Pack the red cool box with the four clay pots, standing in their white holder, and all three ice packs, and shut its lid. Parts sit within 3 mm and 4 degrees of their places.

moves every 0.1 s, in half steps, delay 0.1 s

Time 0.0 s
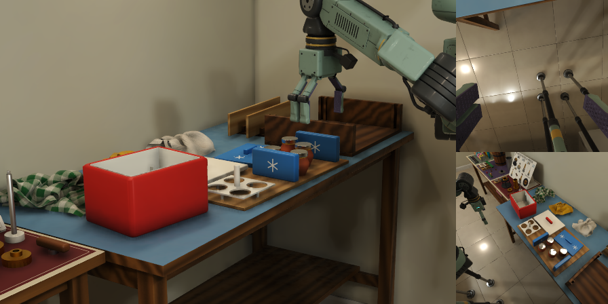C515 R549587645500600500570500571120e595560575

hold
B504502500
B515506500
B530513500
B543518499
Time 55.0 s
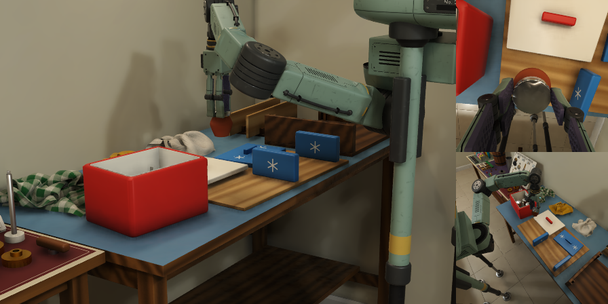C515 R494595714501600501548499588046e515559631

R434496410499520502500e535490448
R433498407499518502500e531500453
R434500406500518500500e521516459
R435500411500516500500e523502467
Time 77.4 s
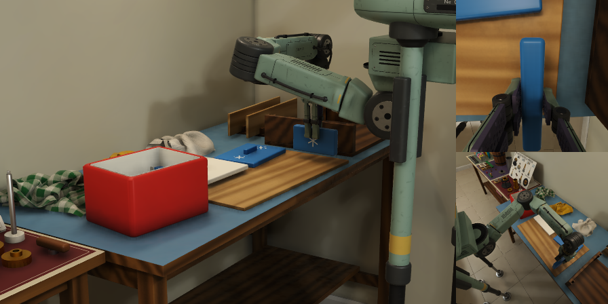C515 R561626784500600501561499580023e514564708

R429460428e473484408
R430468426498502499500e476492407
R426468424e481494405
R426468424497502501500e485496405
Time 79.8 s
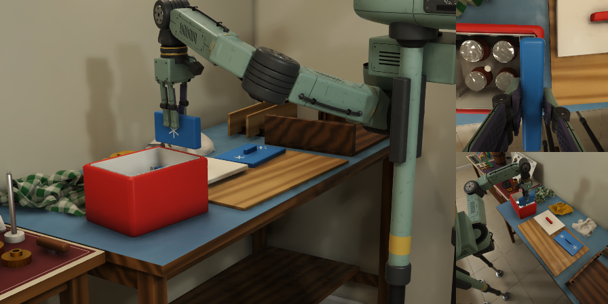C515 R467596688501600500567499574023e521560621

R424498421499502502500e499508497
R423500423e495504504
R424500425e489504512
R426500429499502502500e486502520
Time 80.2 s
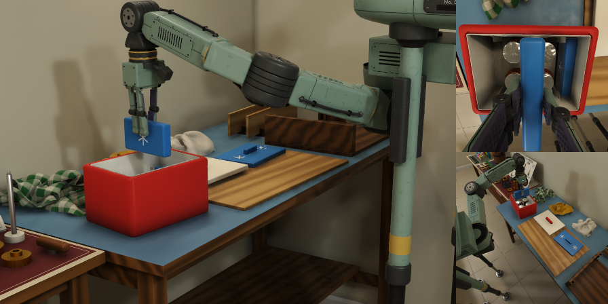C515 R451596671501600500568499573023e521562620

R433500432e484502523
R449498450e487500520
R468498470e490498515
R483498489
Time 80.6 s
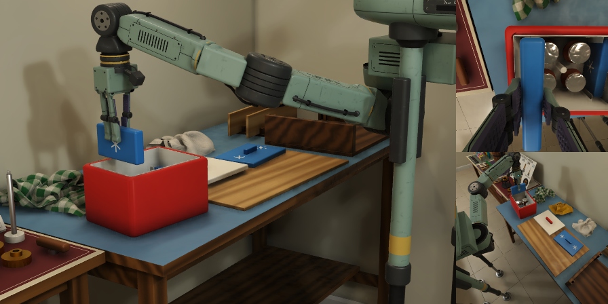C515 R439596658501600500569499572023e518563624

hold
hold
R502498501
R502500501
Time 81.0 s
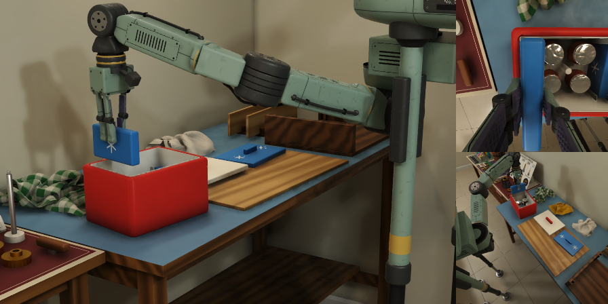C515 R437596657500600500569500572023e517563625

R502510501
R500522500502500501500
R500542500
R500556500
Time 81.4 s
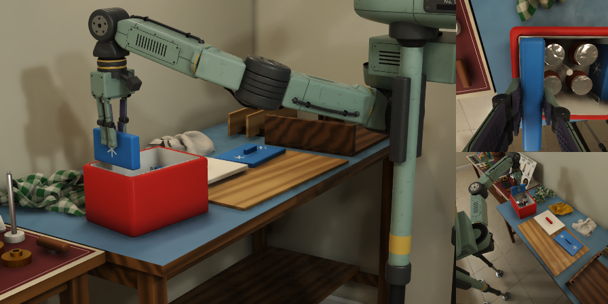C515 R437600657499600500569500572023e517564624

R502552501
R500538500e503514490
R501526498
R500518500
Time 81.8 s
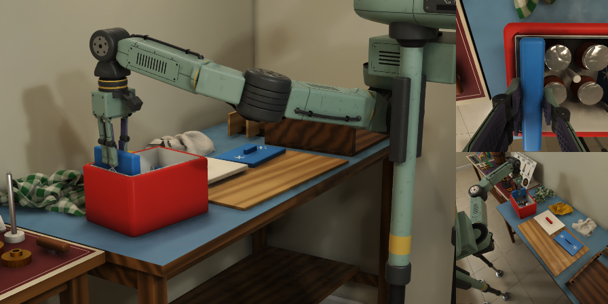C515 R438611657500600501569500572023e518570620

R500510500
R500504500500500500532
hold
hold
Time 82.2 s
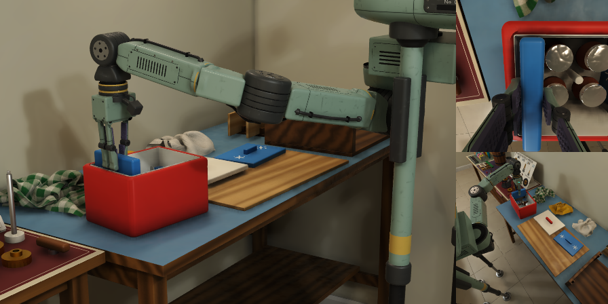C515 R437612657500600500569500572029e518571620

hold
hold
hold
hold
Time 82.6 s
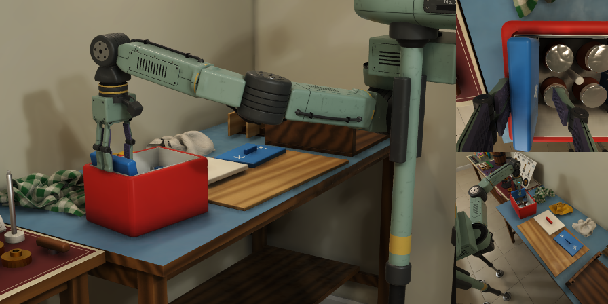C515 R437612657499600501569500572056e518571620

hold
R498500499
R491500491
R484500483
R486510484
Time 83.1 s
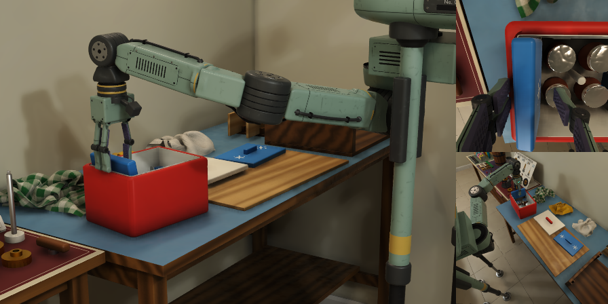C515 R436612656499600501569500572056e518571620

R493518492498500499500
R497514496
hold
hold
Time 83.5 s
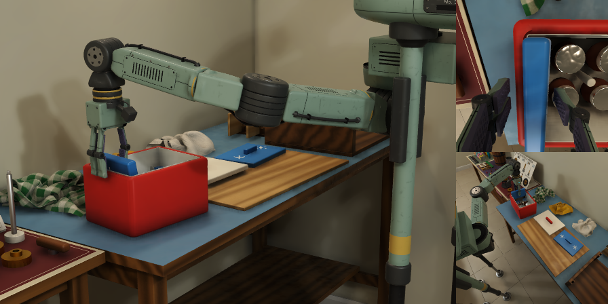C515 R435614654500600500569500572056e517572621

R500500500500500500482
hold
R500500500
hold
hold
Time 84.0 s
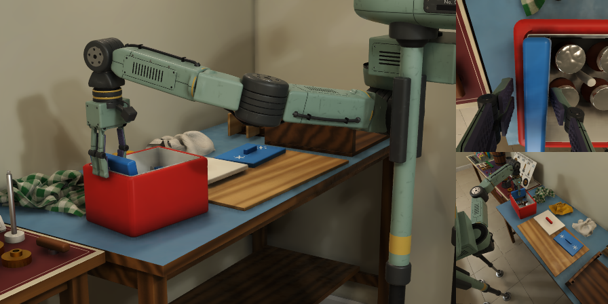C515 R435614654500600500569500572041e517573621

hold
R500502500
R500508500
R500520500
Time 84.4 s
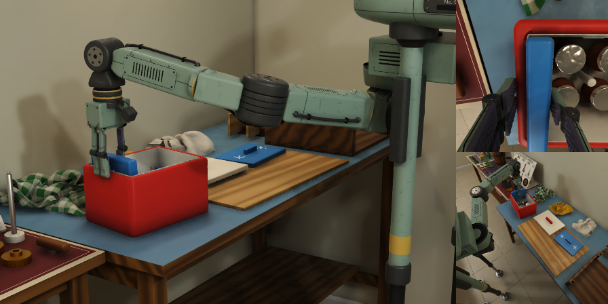C515 R435614654500600500569500572040e517572621

R500538500
R500556500e503522490
R500566500
R500566500
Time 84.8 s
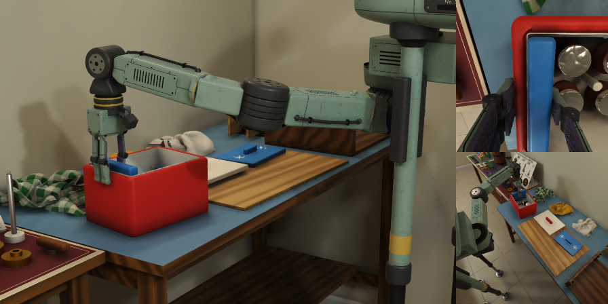C515 R435620654499600499569501572040e517575620

R500560500
R500554500
R500544500
R500534500
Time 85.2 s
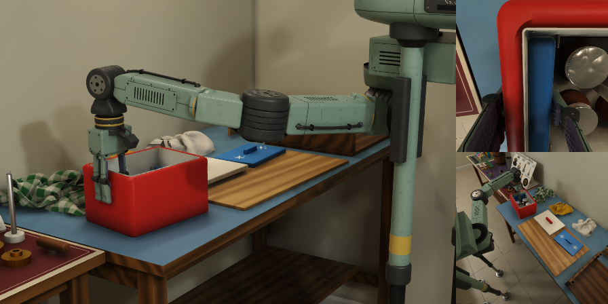C515 R435630654499600499569501572040e517580619

R500522500
hold
hold
R502512501501500498506
